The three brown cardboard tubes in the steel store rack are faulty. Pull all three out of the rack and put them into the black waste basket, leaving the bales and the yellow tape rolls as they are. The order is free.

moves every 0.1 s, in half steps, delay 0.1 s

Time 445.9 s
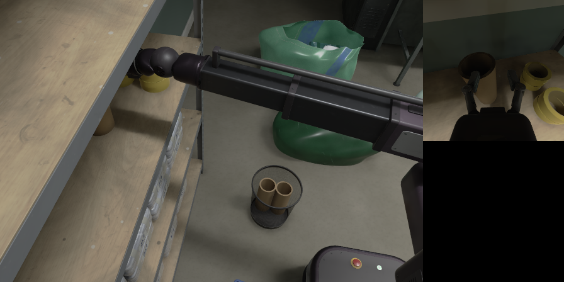C550 R424639437411527536538500593049e489626409

R453520516496498490500
R470524513496500487500
R485522507494500486500
R492522503494500486500
R494520503496500487500
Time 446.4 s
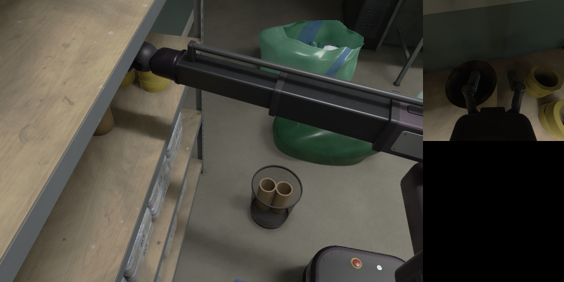C550 R415644440413536535537500593049e480626413

R496512501497500492500
hold
hold
R501500501500500500460
R500500500500500500460
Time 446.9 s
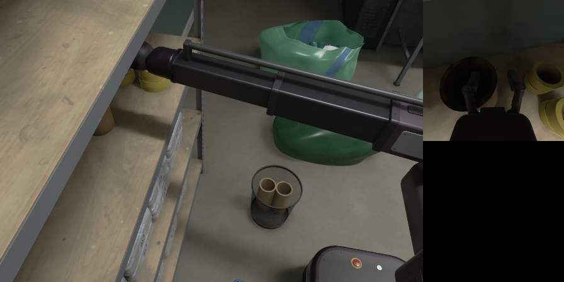C550 R414647440416542534537500593049e478626414

R500498500500500500460
R500498500500500500460
R501500501500500500467
hold
R499500501
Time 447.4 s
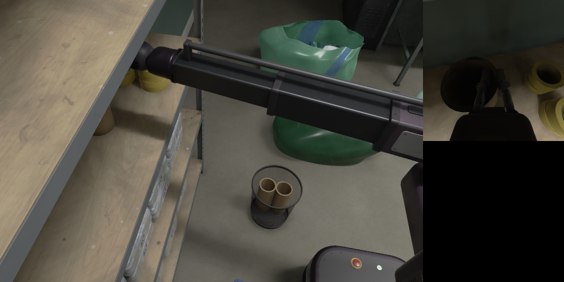C550 R414646440416542534537500593011e478626414

R499500501
R500498500
R507486499503500508500
R516474496504500516500
R521464493507500518500
R523464491507500518500
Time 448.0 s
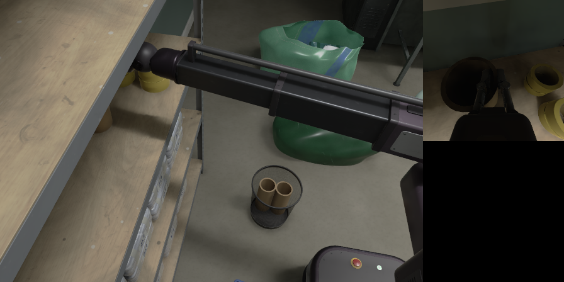C550 R417642439412533535537500593011e483626412

R514478494504500513500
hold
R500498500
hold
R504498499
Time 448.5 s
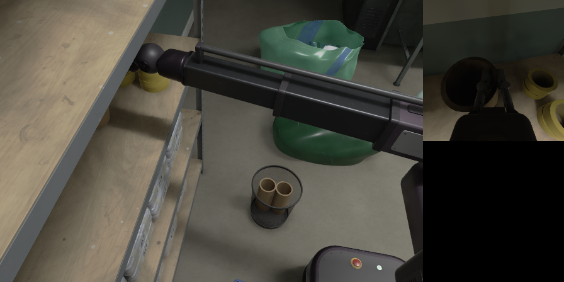C550 R419639438411528536537500593011e485626411

R527498490499500501500
R554498480
R579498471
R594498467
R601500465
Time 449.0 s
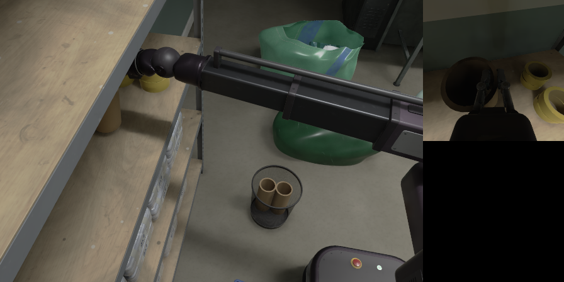C550 R434639432411527536537500593011e500626405

R604500468
R604500476500502500500
R606502483
R607504493499504499500
R608504505497506497500
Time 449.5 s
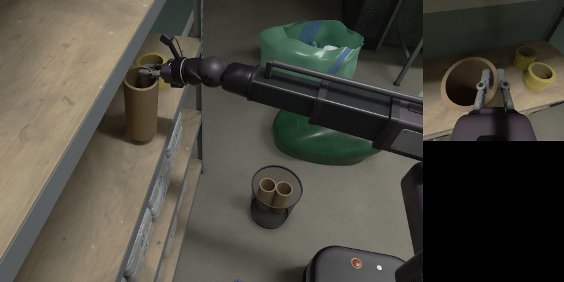C550 R463640426412528537539500592011e528626398

R606504515497506497500
R606506523499506496500
R604508532497508494500
R601510537497508494500
R598510546497510494500
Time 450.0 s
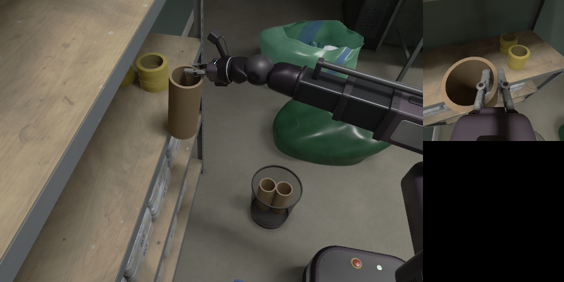C550 R491642432415533542544500590011e554626400

R597512550497510494500
R594512556494510494500
R592512560496512493500
R590512563496512493500
R588514561496512493500
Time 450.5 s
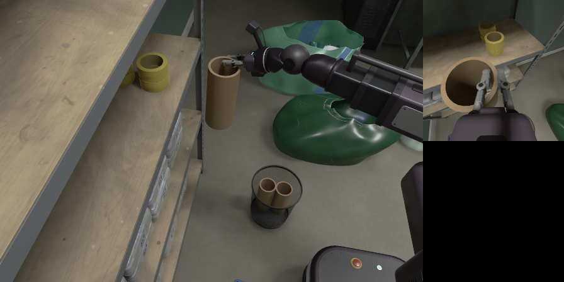C550 R517645447422540548552500585011e574626408

R590514563494514492500
R590514563494514492500
R591514559493512493500
R594514556493512493500
R595514551494514492500
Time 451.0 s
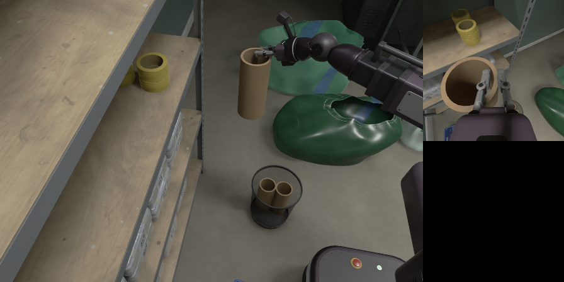C550 R542649462431548554561501579011e592626418

R598514549494514492500
R599514544493514493500
R601514540493514493500
R599514536493514493500
R595514532493514493500
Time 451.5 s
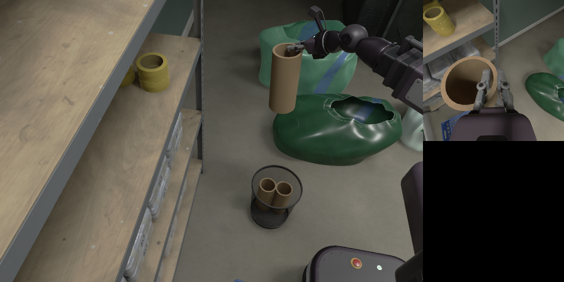C550 R569653473441556558571500571011e611626424

R581512523494510494500
R560508516496508496500
R531504508
R510502504
hold
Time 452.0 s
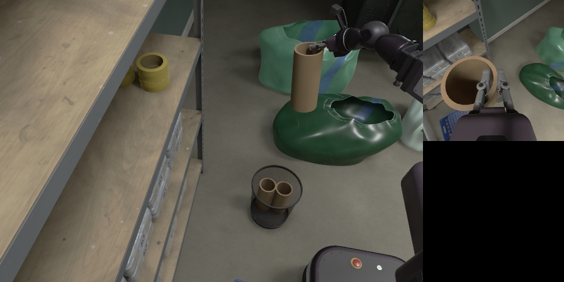C550 R582655477446559560574500567011e620626425

hold
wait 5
R500502500
R501506499
R501512499e500512500
R500520500e500520500
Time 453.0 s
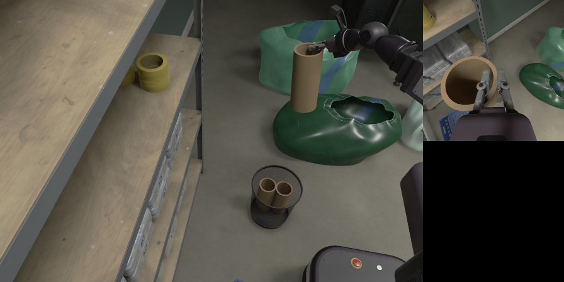C550 R582656477446559560575500567011e620627425

R500526500e499526501
R500534500e500532500
R500538500e500538500
R500544500e499542501
R500550500e499544501
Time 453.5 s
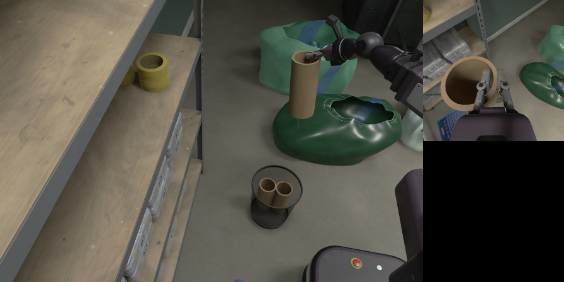C550 R582664477446559560575500567011e620634425

R501556499e497544503
R501556499e497544503
R500554500e499544501
R500554500501500501500e499544501
R500552500e500544500
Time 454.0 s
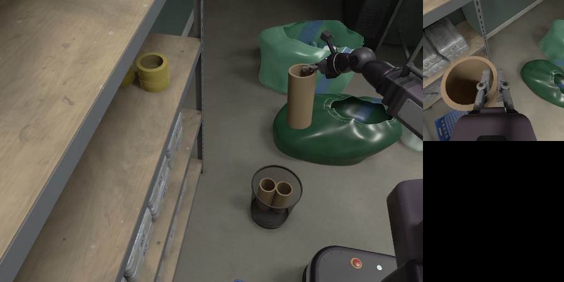C550 R582677477447561559575500567011e619647426

R501552499e500544500
R501550499e500544500
R500550500e500544500
R500550500e500544500
R500552500e500544500
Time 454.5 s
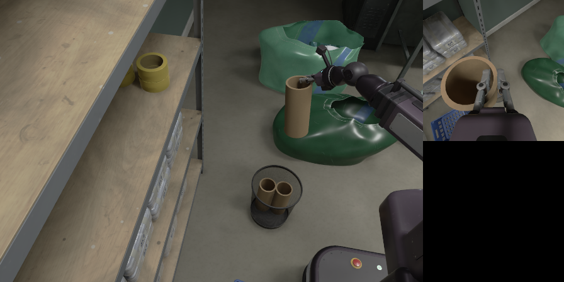C550 R582690477447561559575500567011e619659426

R501552499e500544500
R500552500e500544500
R500550500e500544500
R500550500e500544500
R501550499e500544500
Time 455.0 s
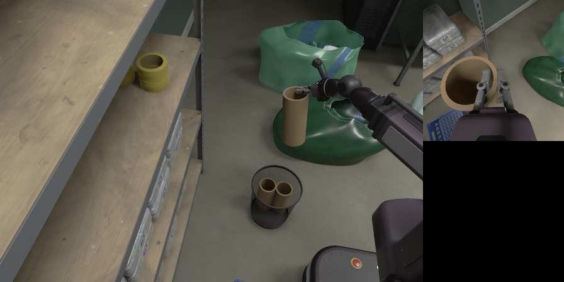C550 R582704477447561559575500567011e619674426

R503552500e500544500
R501552501e500544503
R500550500e500544500
R500550500e500544500
R501550499e500544500
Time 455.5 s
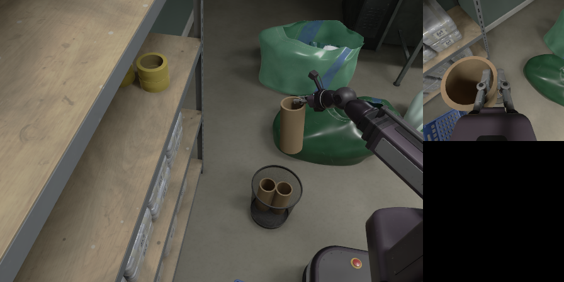C550 R582716477447561559575500567011e619687426

R500550500e500544500
R500552500e499544501
R500552500e500544500
R501552499e500544500
R501548499e501544499
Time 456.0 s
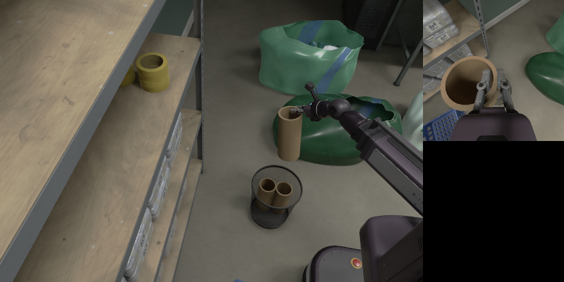C550 R582729477447561559575500567011e619699426

R500552500e500544500
R500552500e499544501
R500552500e500544500
R501550499e500544500
R500550500e500544500
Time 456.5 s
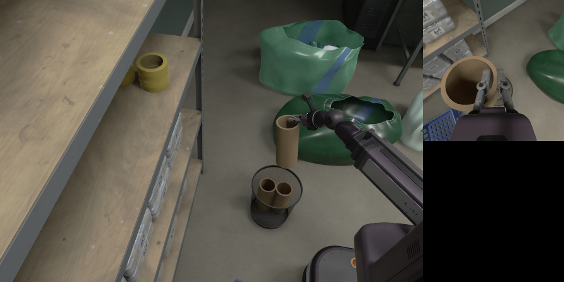C550 R582741477447561559575500567011e619712426

R500548500e500544500
R500546500e501544499
R501542499e503544497
R501534499e503538497
R500524500e501528499
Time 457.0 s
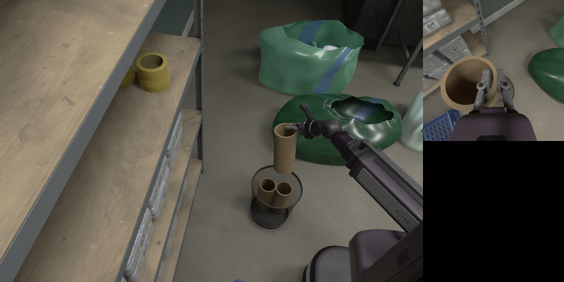C550 R582753477447560560575500567011e619723425

R500516500e500518500
R500510500e500512500
Re500506500
hold
hold
hold
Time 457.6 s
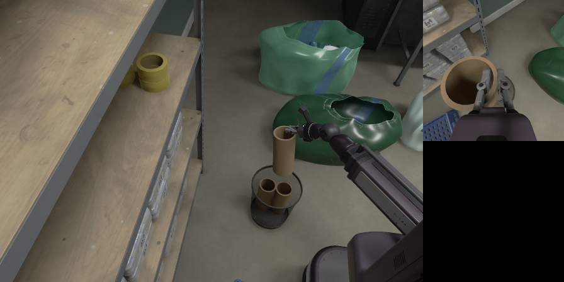C550 R582755477447560560575500567011e619726425

R500506500e501508499
R500514500e501516499
R500522500e501524499
R501530499e501532499
R501538499e500538500
R500546500e499542501
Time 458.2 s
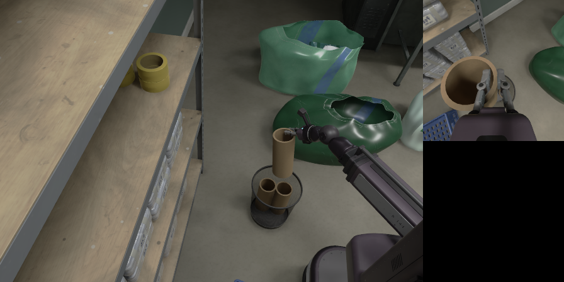C550 R582759477447560560575500567011e619730425

R500554500e497544503
R500556500e497544503
R500552500e499544501
R500552500e500544500
R501550499e500544500
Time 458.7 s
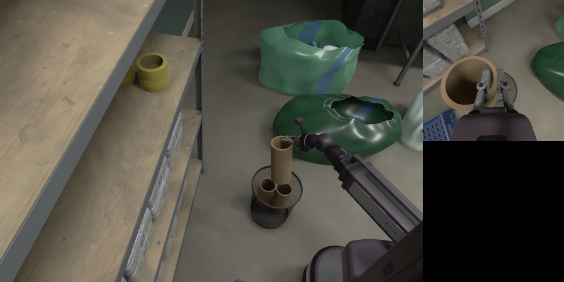C550 R582772477447561559575500567011e619742426

R501550499e500544500
R500550500e500544500
R500550500e500544500
R500550500e500544500
R500550500e500544500
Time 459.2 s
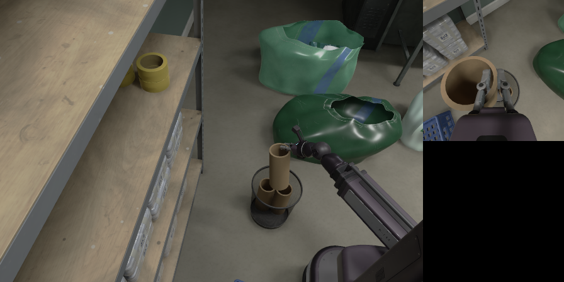C550 R582785477447561559575500567011e619755426

R500550500e500544500
R501550499e500544500
R501552499e500544500
R500552500e499544501
R500550500e499544501
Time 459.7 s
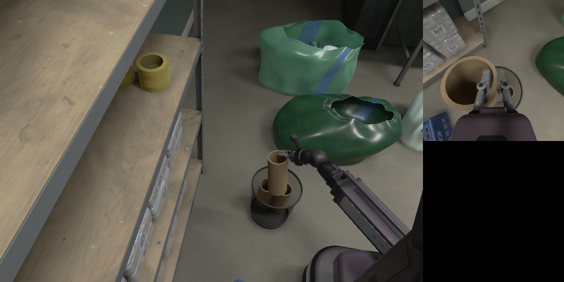C550 R582797477447561559575500567011e619767426

R500552500e500544500
R500550500e500544500
R500552500e500544500
R501550499e500544500
R501552499e500544500
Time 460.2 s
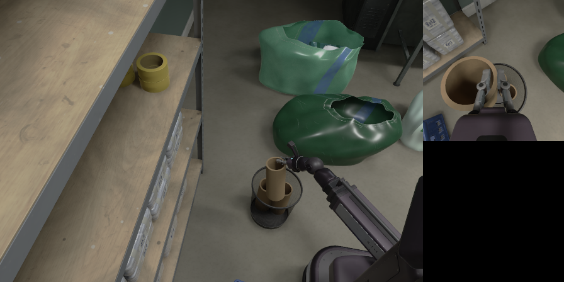C550 R582811477447561559575500567011e619782426

R501550501e500544500
R501548501e500544500
R500544500e501544499
R500536500e503542497
R500526500e501530499
